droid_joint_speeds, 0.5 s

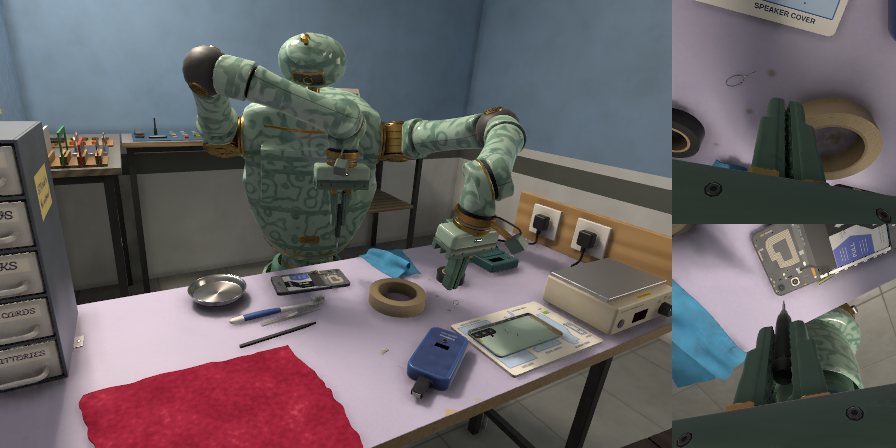R joints 143 1 -109 98 -83 84 -124, 452 53 127, 1 -1 -100, 11 -99 1, 11. L joints 129 35 -120 74 -90 98 24, 621 255 67, -16 -9 -98, 40 -92 2, 2. Torso joints 139. Base. Camera 1282 -34 419, -94 9 -34, 8 100 5

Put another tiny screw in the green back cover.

[0.07, 0.02, -0.11, 0.05, 0.11, -0.13, 2.16, 1.00, -0.13, 0.10, -0.02, -0.35, -0.21, -0.41, -0.16, 0.95, 0.000, 0.000, 0.000, 0.000]
